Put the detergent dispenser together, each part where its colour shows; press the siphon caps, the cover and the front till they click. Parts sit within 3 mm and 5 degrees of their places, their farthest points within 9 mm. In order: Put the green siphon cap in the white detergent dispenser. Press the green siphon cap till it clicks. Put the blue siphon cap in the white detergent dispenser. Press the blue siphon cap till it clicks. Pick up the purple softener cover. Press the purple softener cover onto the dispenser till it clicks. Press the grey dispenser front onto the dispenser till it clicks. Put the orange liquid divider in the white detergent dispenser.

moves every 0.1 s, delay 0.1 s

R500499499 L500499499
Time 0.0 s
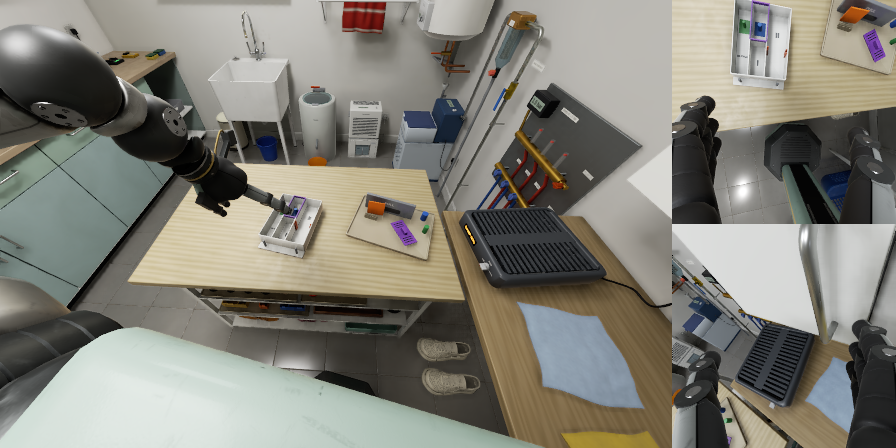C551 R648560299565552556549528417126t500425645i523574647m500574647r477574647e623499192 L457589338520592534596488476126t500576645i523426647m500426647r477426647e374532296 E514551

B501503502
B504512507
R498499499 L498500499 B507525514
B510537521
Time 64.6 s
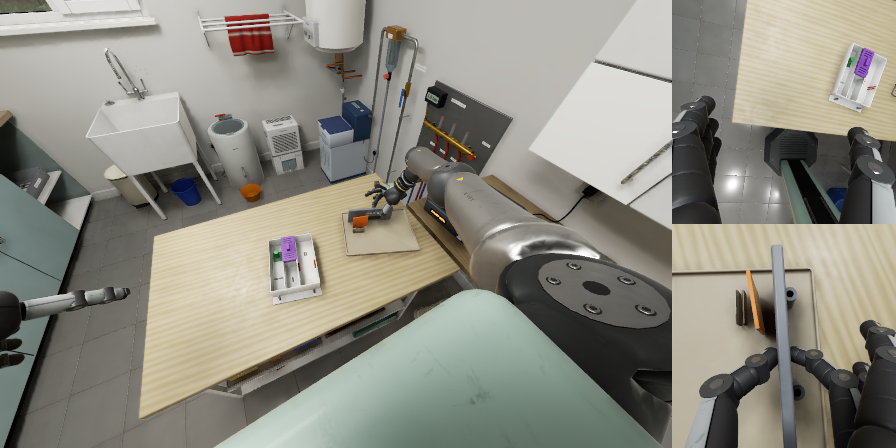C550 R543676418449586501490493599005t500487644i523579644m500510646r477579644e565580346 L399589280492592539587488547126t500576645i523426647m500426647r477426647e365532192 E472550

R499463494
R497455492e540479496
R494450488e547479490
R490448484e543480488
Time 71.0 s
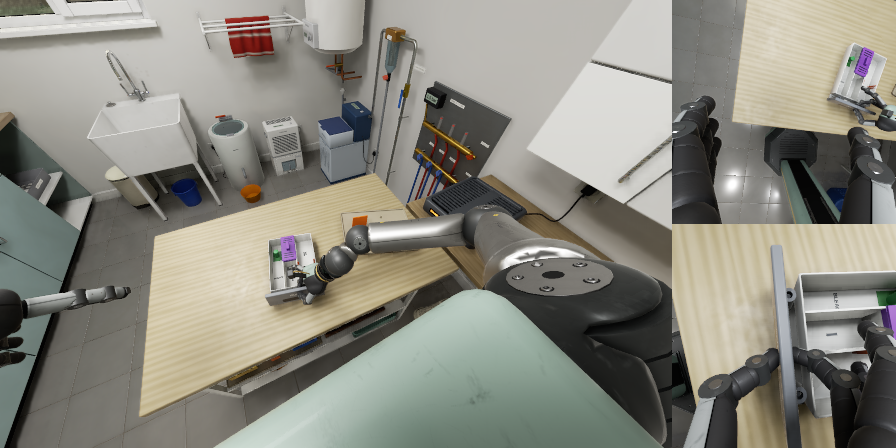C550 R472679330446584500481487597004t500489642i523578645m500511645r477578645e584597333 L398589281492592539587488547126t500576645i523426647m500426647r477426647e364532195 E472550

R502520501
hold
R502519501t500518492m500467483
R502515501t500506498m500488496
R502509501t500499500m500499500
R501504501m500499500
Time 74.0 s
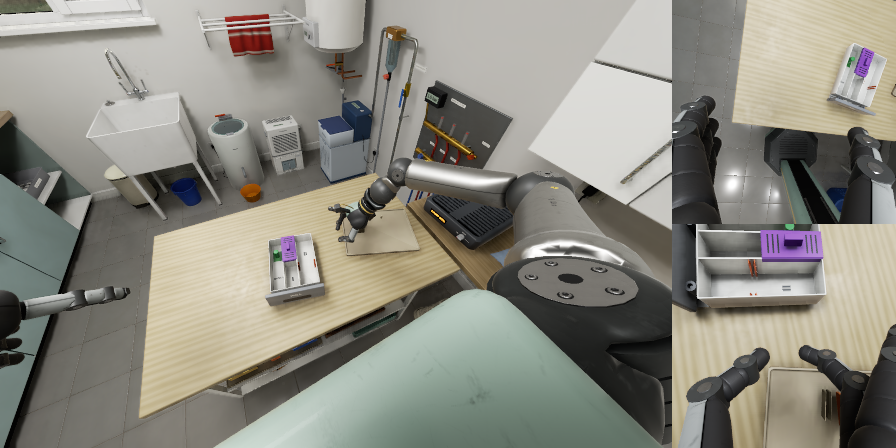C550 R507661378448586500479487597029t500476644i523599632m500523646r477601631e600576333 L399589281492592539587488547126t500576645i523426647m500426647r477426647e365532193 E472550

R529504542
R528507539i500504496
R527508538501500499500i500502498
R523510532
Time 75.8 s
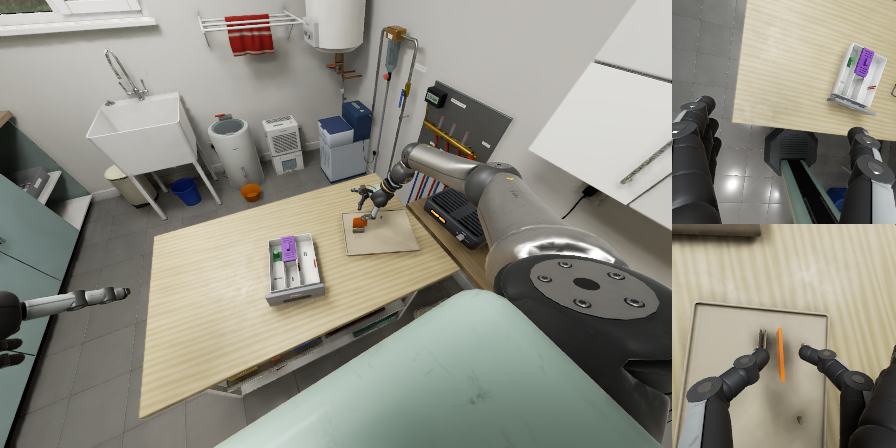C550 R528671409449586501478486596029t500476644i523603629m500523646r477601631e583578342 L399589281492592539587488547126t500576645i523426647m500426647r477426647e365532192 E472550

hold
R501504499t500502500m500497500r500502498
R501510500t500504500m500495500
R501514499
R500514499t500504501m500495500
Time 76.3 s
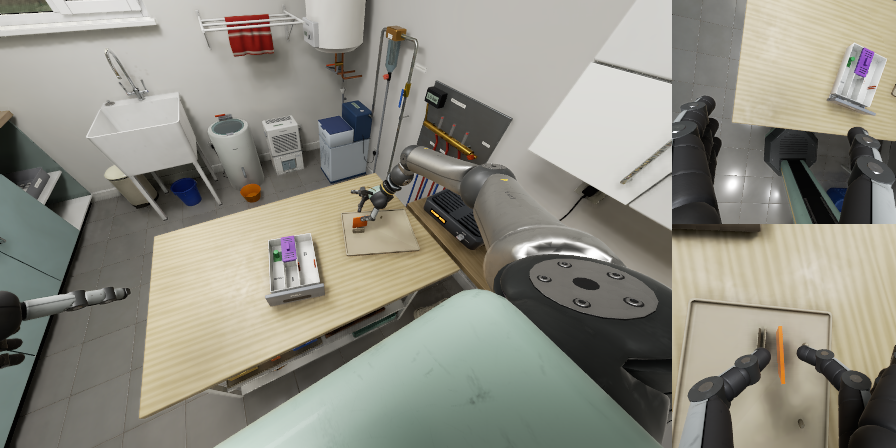C550 R528674410449586500478486596024t500478644i523603629m500520646r477600632e581579342 L399589281492592539587488547126t500576645i523426647m500426647r477426647e365532192 E472550

R500512499t500503501m500495500
R501509499t500504500m500495500
Rt500505500m500495500
Rt500505500m500495500
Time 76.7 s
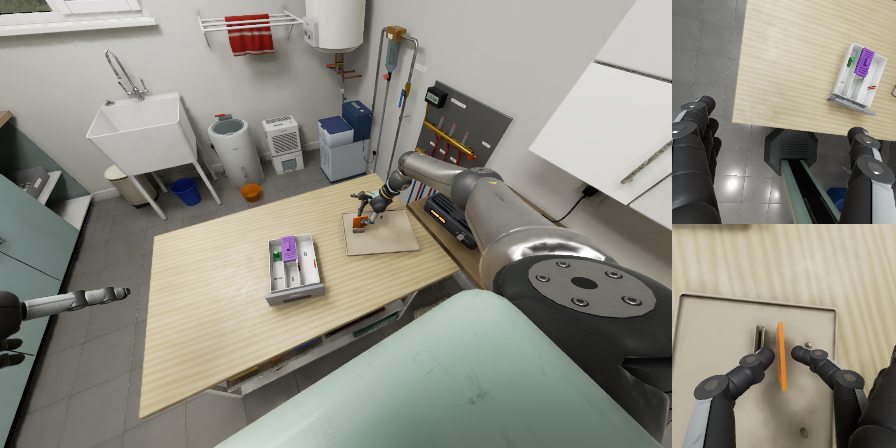C550 R528679409449586500478486596015t500482645i523603629m500514646r477600632e577582342 L399589281492592539587488547126t500576645i523426647m500426647r477426647e365532192 E472550

Rt500505500m500495500
R500499498t500505500m500495500
Rt500505500m500495500
Rt500505500m500495500
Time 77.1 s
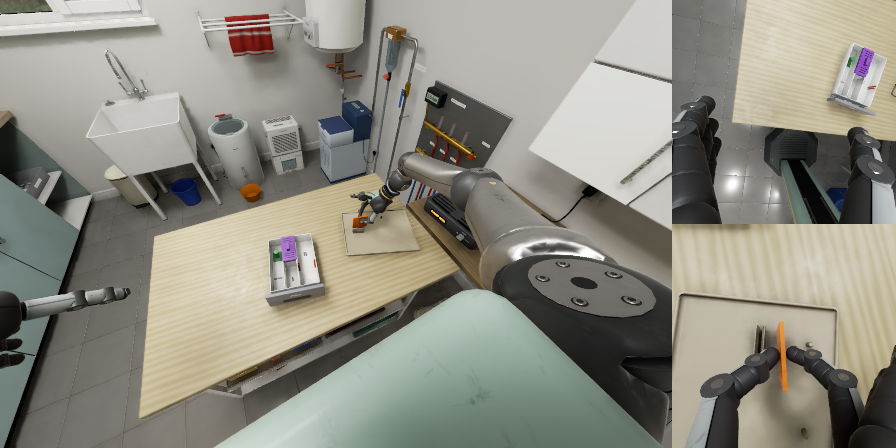C550 R528679410449586501478486596004t500487645i523603629m500509647r477600632e577582342 L399589281492592539587488547126t500576645i523426647m500426647r477426647e365532192 E472550

Rt500505500
Rt500510495i500497502m500484492r500501499
Rt500519489i500494505m500469480r500499501
Rt500527482i500494505m500459468r500495504
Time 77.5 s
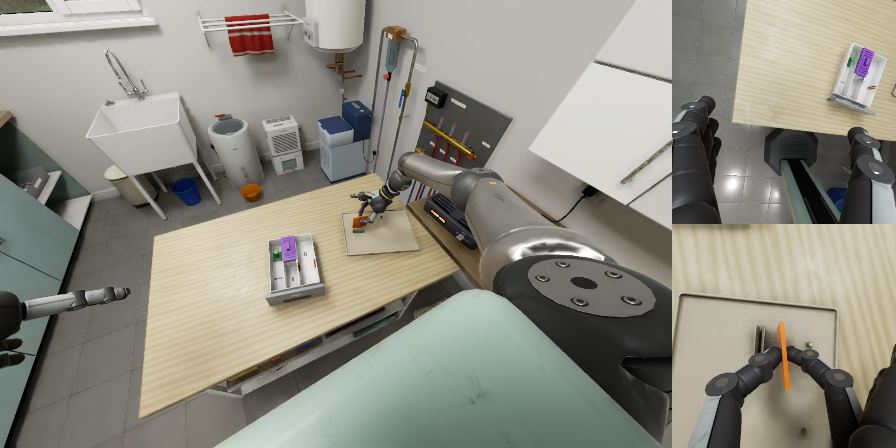C550 R528679410449586501478486596000t500490645i523601630m500507647r477599632e577582342 L399589281492592539587488547126t500576645i523426647m500426647r477426647e365532192 E472550

R500498499t500526483i500494505m500461469r500494505
R500493499t500526484i500494505m500460469r500493505
R500486498i500493505r500494504
R499478496i500493504
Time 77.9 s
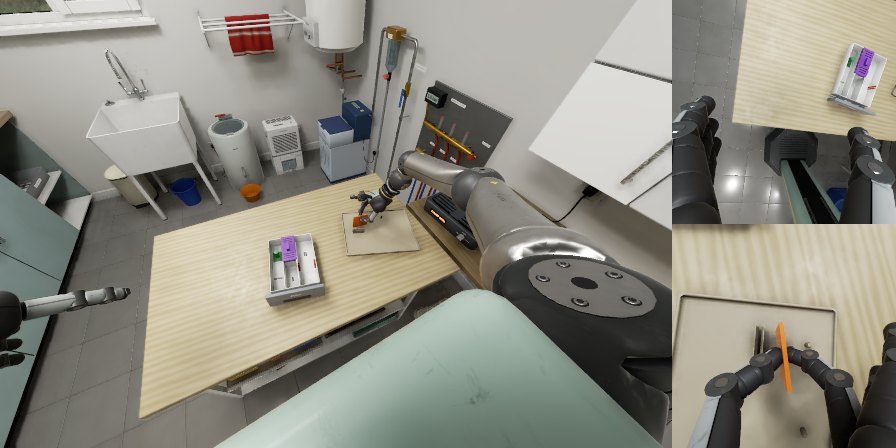C550 R528678410449586501478486596000t500492644i523594636m500506646r477592638e577581342 L399589280492592539587488547126t500576645i523426647m500426647r477426647e365532192 E472550

R495472493i500493504r500495503
R486470485i500493504r500494504e523487495
R476473475i500493504r500494504
R469479468i500493504
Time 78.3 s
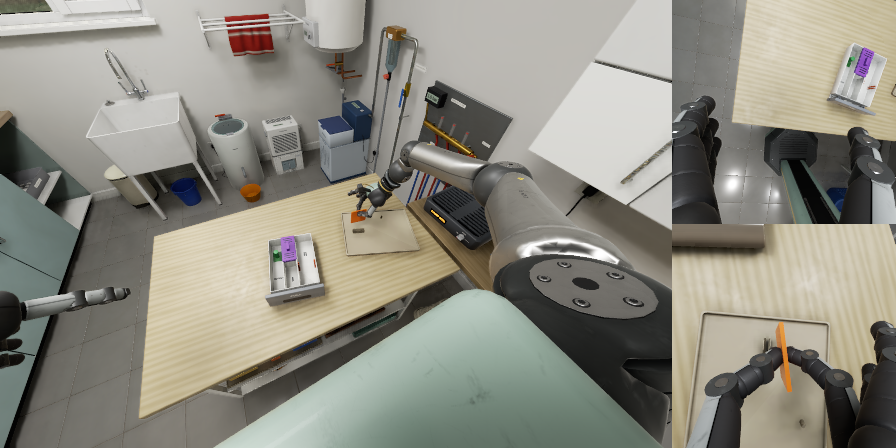C550 R524666405449586501478486596000t500492644i523586641m500506646r477587641e586577340 L399589280492592539587488547126t500576645i523426647m500426647r477426647e365532192 E472550

R464484465500500501500i500493503r500499500
R463490465
R463494464
R462496463i500499501r500497501
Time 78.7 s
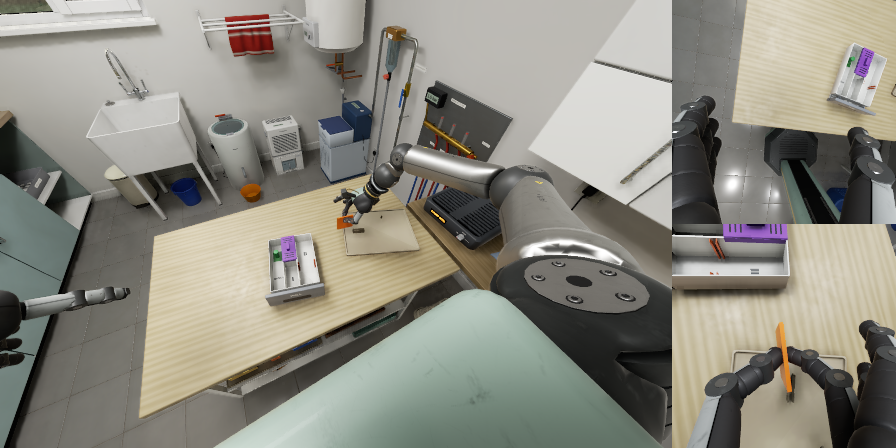C550 R509660391449586501478486597000t500492644i523578644m500506646r477584643e594576337 L399589281492592539587488547126t500576645i523426647m500426647r477426647e365532193 E472550

R463498463501501500500e496505501
R462499463t500525485r500495502e492506502
R463501463500500501500r500496502e488509503
R465503465
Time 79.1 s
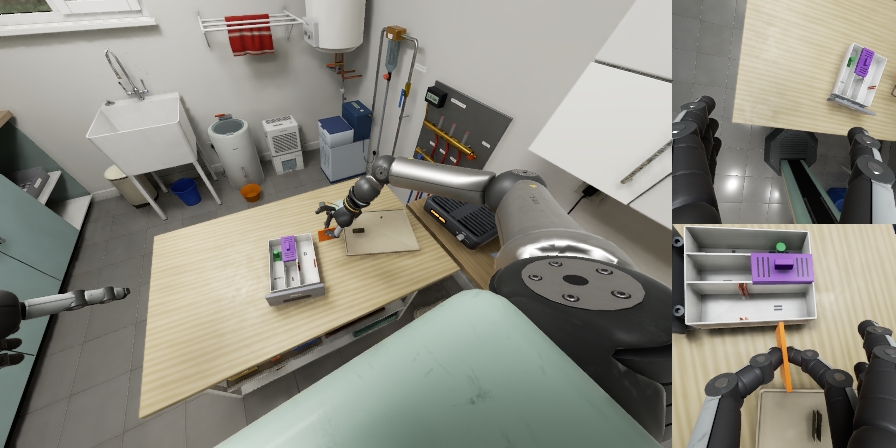C550 R492660375449586502479485597000t500492644i523578645m500506646r477580644e593579337 L399589281492592539587488547126t500576645i523426647m500426647r477426647e365532193 E472550

R467505467
R472506473
R478509478501500500500
R486509485
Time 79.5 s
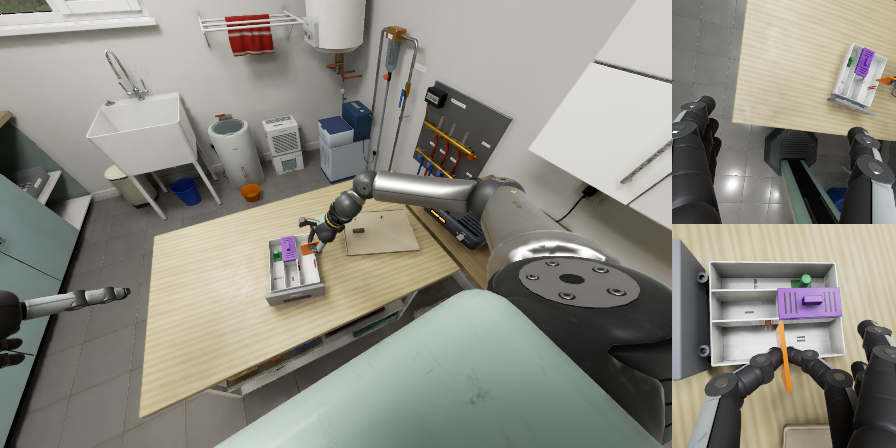C550 R479663363448586502479485597000t500492644i523578645m500506646r477578645e587584338 L399589281492592539587488547126t500576645i523426647m500426647r477426647e365532193 E472550

R492508491
R498505496
R500502498
hold
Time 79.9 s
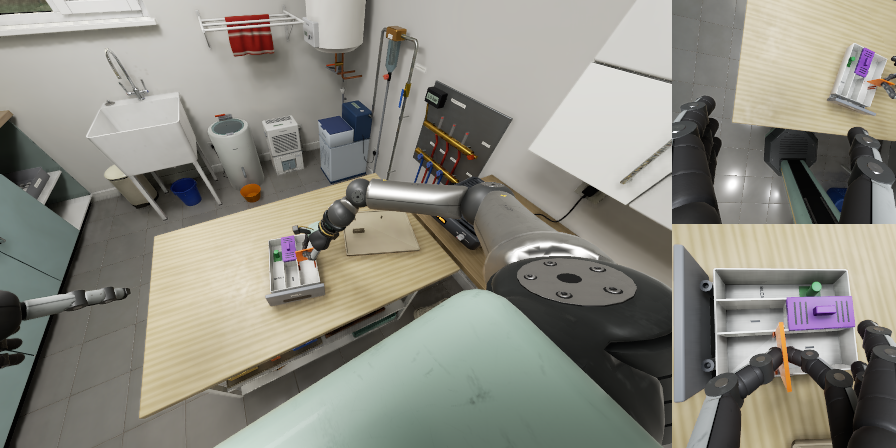C550 R476666359448586503479484596000t500492644i523578645m500506646r477578645e584587338 L399589281492592539587488547126t500576645i523426647m500426647r477426647e365532193 E472550

R501499499
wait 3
R502499500
hold
hold
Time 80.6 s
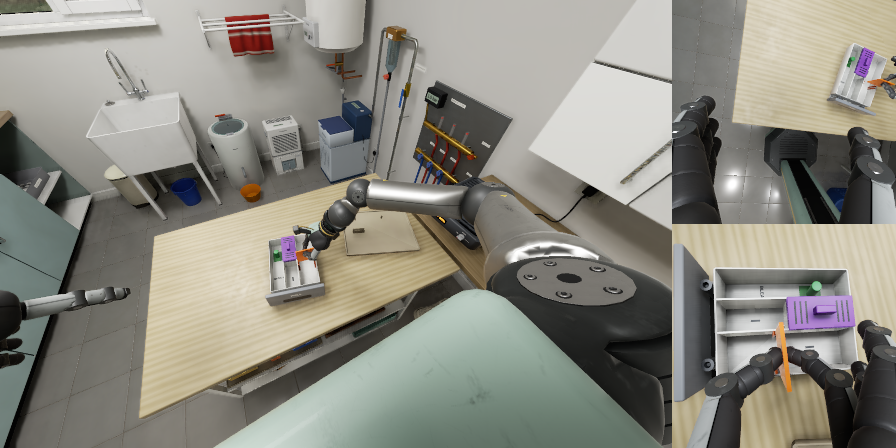C550 R476666359448586503479484596000t500492644i523578645m500506646r477578645e584587338 L399589281492592539587488547126t500576645i523426647m500426647r477426647e365532193 E472550

hold
R500501499500503500500
R500504499500506500500
R500503498
hold
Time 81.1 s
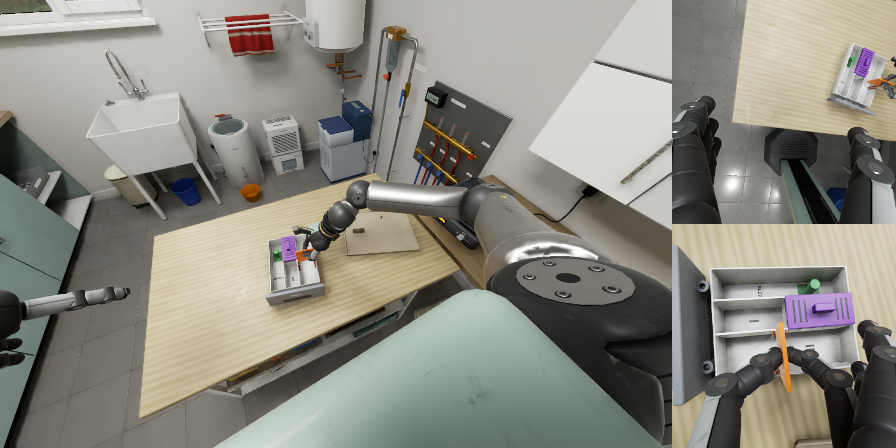C550 R476667359449586505483485597000t500492644i523578645m500506646r477578645e584588337 L399589281492592539587488547126t500576645i523426647m500426647r477426647e365532193 E472550

R500499499
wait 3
R500500499
hold
R500502499
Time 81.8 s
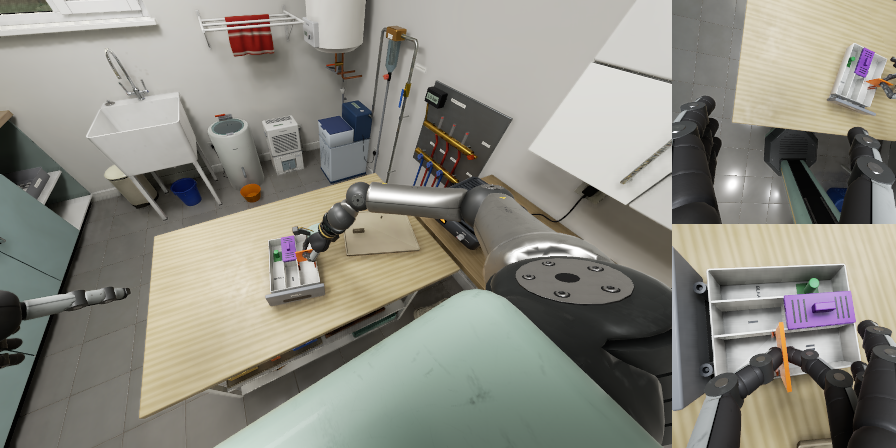C550 R475667359449586505484484597000t500492644i523578645m500506646r477578645e584588337 L399589281492592539587488547126t500576645i523426647m500426647r477426647e365532193 E472550

R501503499
R501504499 L501499499
R501505499m500459468
R501507499
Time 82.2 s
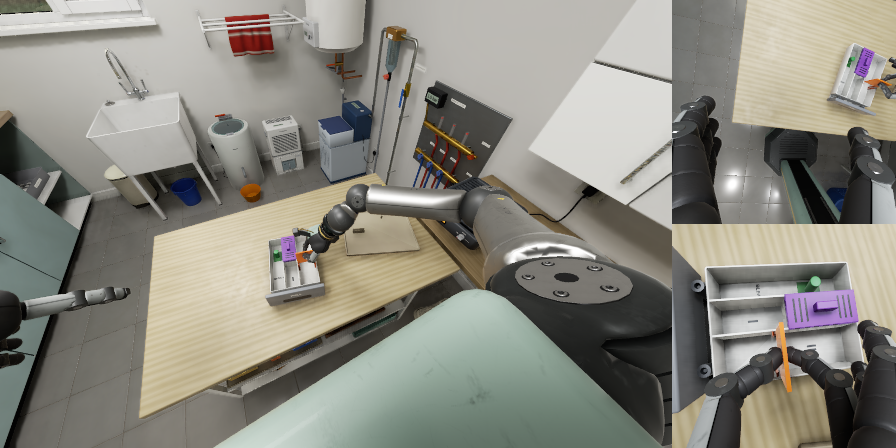C550 R475669359449586505484484597000t500492644i523578645m500506646r477578645e583589337 L399589281492592539587488547126t500576645i523426647m500426647r477426647e365532193 E472550

R501508499
R501505499
hold
hold
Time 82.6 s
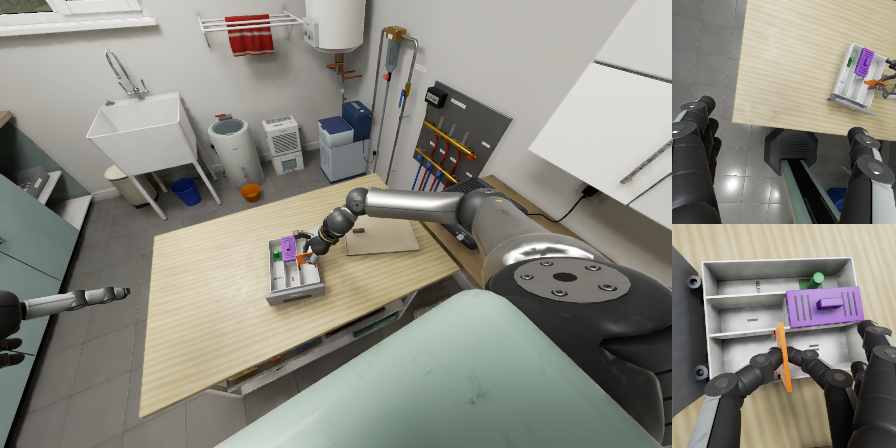C550 R475672359449586505484484597000t500492644i523578645m500506646r477578645e583590336 L399589281492592539587488547126t500576645i523426647m500426647r477426647e365532193 E472550

R501505499
R501510499
R501513499e496503500
R501514499
R500513500
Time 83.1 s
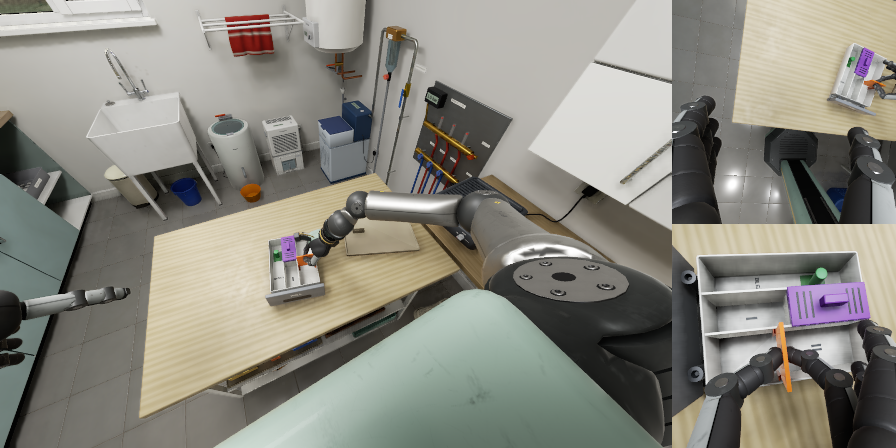C550 R476675359449586505484485597000t500492644i523578645m500506646r477578645e582591336 L399589281492592539587488547126t500576645i523426647m500426647r477426647e365532193 E472550

R501513499
R501511499
R501508500
R501506499
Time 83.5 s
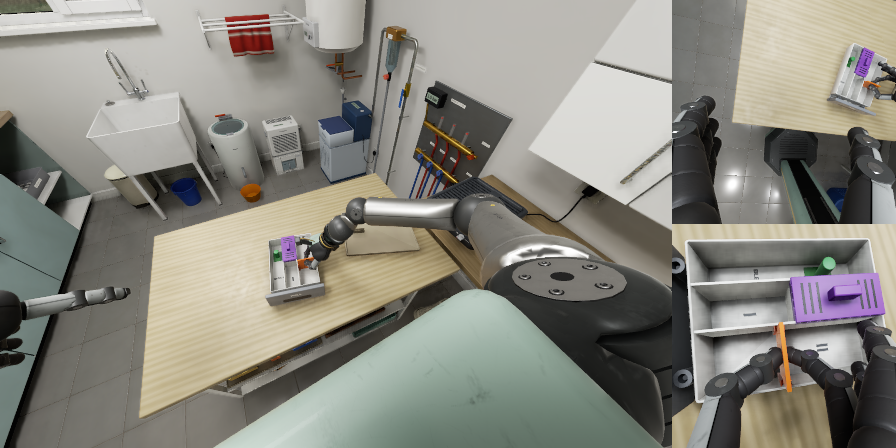C550 R475681359448585505484484597000t500492644i523578645m500506646r477578645e581593335 L399589281492592539587488547126t500576645i523426647m500426647r477426647e365532193 E472550

hold
hold
R501503499t500518490m500467478
R501501499t500506497m500487494
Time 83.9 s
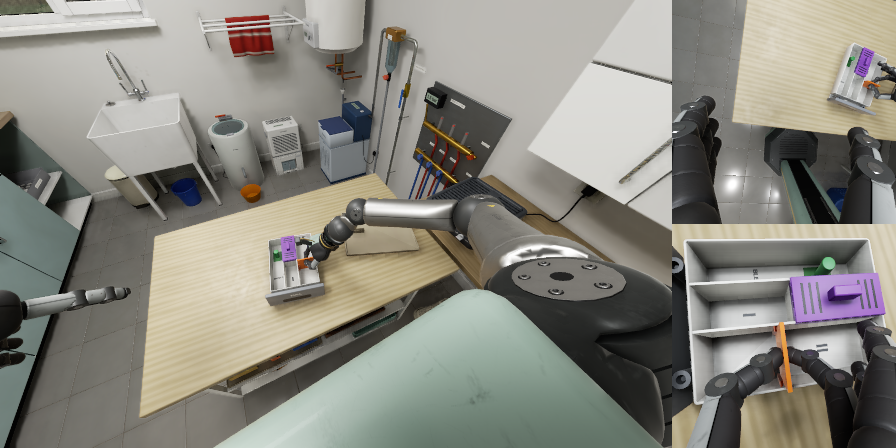C550 R475681360448585505484484597000t500492643i523578645m500506646r477578645e581594336 L398589281492592539587488547126t500576645i523426647m500426647r477426647e365532193 E472550

R501500499t500499500m500500501
R501499499m500501500
hold
Rt500499500m500500499
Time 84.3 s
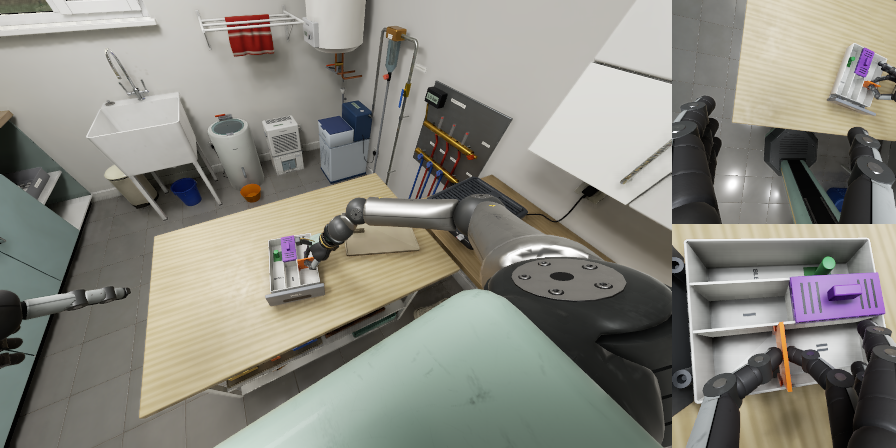C550 R476680359448586505484484597001t500490644i523578645m500509647r477578645e581593335 L399589281492592539587488547126t500576645i523426647m500426647r477426647e365532193 E472550

Rt500497500m500502499
Rt500492500i500508496m500508499r500508496
Rt500495501i500513493m500504500r500513493
Rt500494501i500514492m500505501r500514492
R501498499t500493501i500513491m500505501r500513491
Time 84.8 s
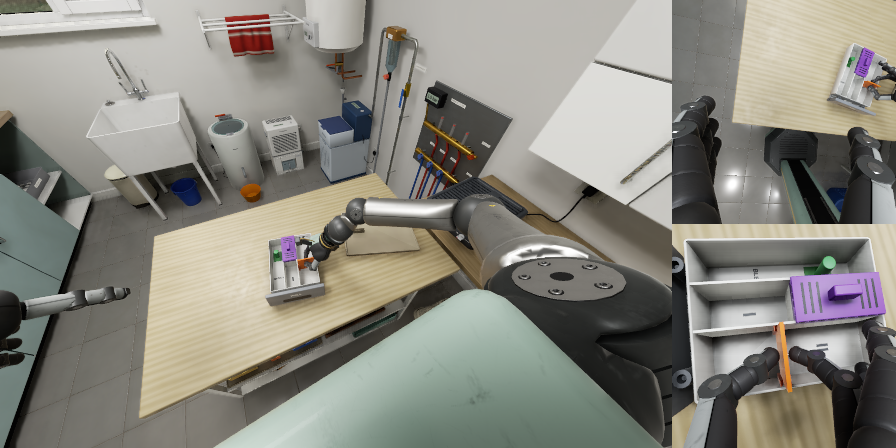C550 R476681359449586505484485597011t500485644i523584642m500514646r477584642e581593335 L399589281492592539587488547126t500576645i523426647m500426647r477426647e365532193 E472550

Rt500491500i500512491m500508500r500512491
Rt500492500i500510493m500508500r500509493
Rt500495500i500507495r500507495
R500499500
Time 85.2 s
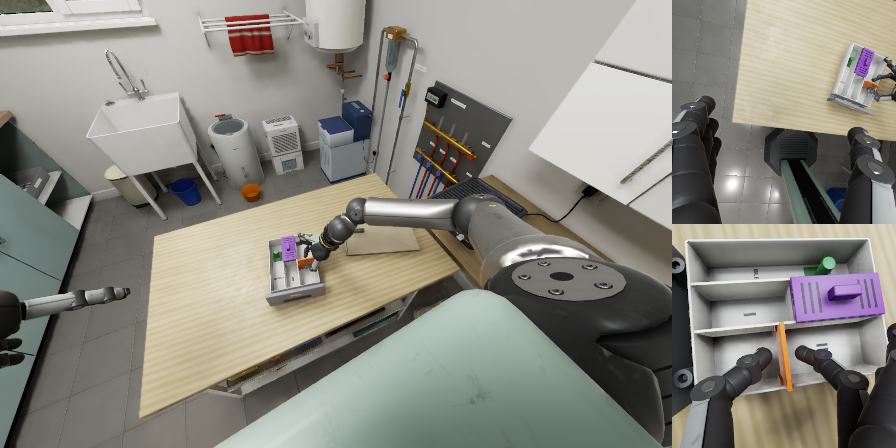C550 R476680359449586505484484597025t500478645i523599632m500520647r477599632e581593335 L399589281492592539587488547126t500576645i523426647m500426647r477426647e365532193 E472550

R500498500i500501499
R501494499t500496500m500504500
R501488499t500492500m500508500
R501480499t500489500i500503498m500510500
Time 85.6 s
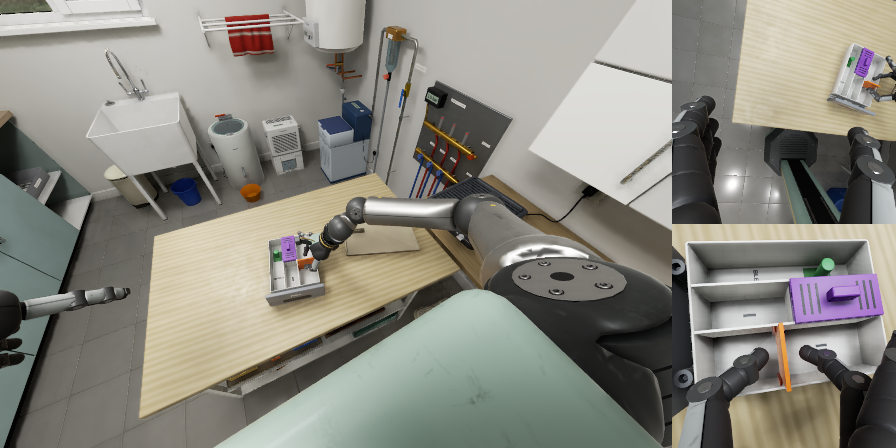C550 R476679359449586505484485597031t500475645i523601631m500524647r477602629e582593335 L399589281492592539587488547126t500576645i523426647m500426647r477426647e365532193 E472550

R501473498t500488500m500512500
R504465495t500490500i500503497
R507460491t500494500i500501499e512482504
R511458485e515479503
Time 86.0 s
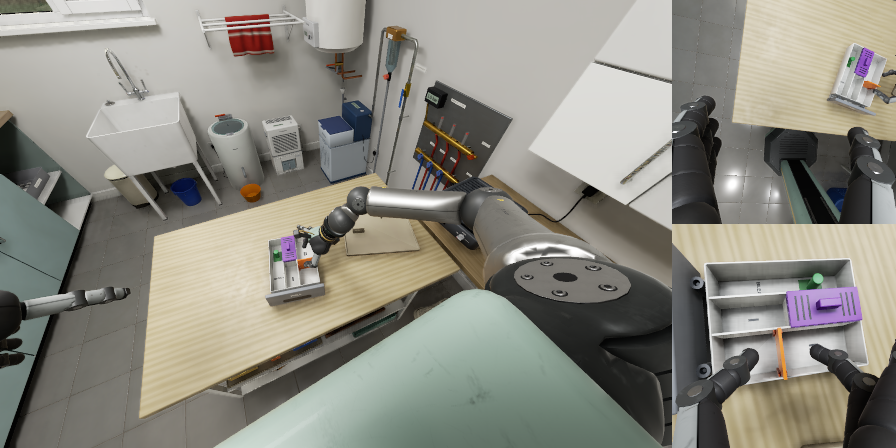C550 R477666358448586505484484597056t500463645i523603629m500536647r477602630e586587337 L399589281492592539587488547126t500576645i523426647m500426647r477426647e365532193 E472550

R515461481
R515467482t500499500
R512473486
R507479491
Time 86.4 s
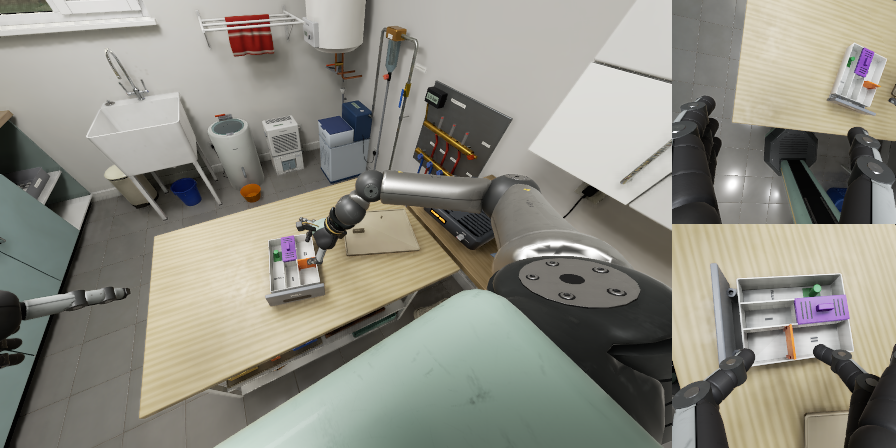C550 R482652352449586506484484597059t500461645i523603629m500537647r477602630e592581337 L399589281492592539587488547126t500576645i523426647m500426647r477426647e365532193 E472550

R503485496
R501492498
hold
hold
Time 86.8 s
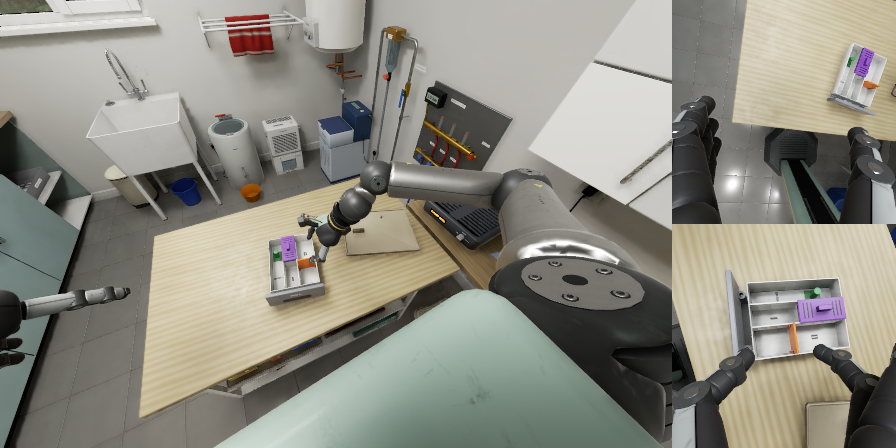C550 R483645350449586505484484597059t500461645i523603629m500537647r477602630e594578336 L399589281492592539587488547126t500576645i523426647m500426647r477426647e365532193 E472550

hold
hold
hold
hold
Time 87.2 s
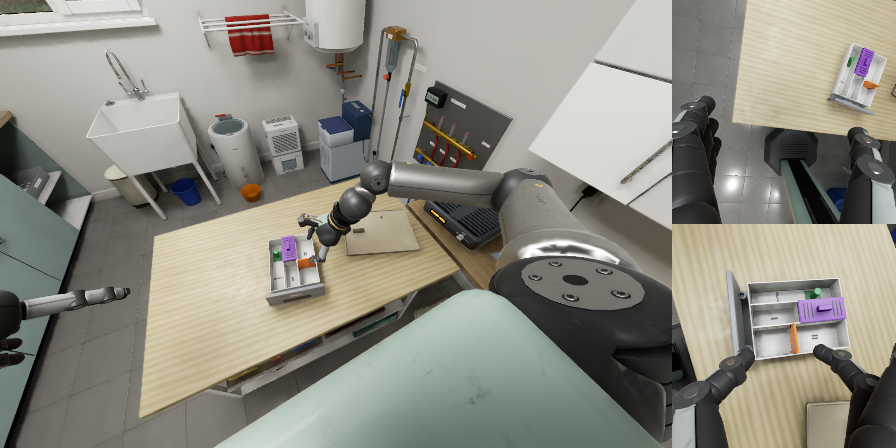C550 R483645350449586505484484597059t500461645i523603629m500537647r477602630e594578336 L399589281492592539587488547126t500576645i523426647m500426647r477426647e365532193 E472550

hold
hold
hold
hold
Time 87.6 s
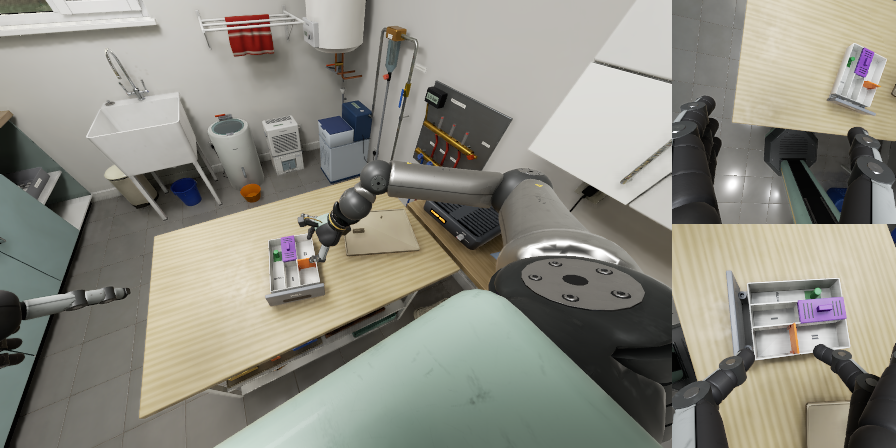C550 R483645350449586505484484597059t500461645i523603629m500537647r477602630e594578336 L399589281492592539587488547126t500576645i523426647m500426647r477426647e365532193 E472550

done
